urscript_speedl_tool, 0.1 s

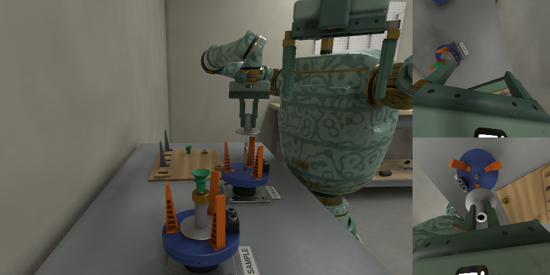R 123 132 712, 1 100 1, -98 1 22, 21. L 181 17 368, 0 100 0, 83 0 -56, 110. Base. Camera 330, 0 24 97, 100 0 0

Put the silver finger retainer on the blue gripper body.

speedl(in_tool([0.116, 0.006, 0.015, -0.01, 0.04, 0.00]), a=5) # right
rq_move(255) # right
speedl(in_tool([0.000, 0.000, 0.000, 0.00, 0.00, 0.00]), a=5) # left
rq_move(0) # left
set_base([0.000, 0.000, 0.00])
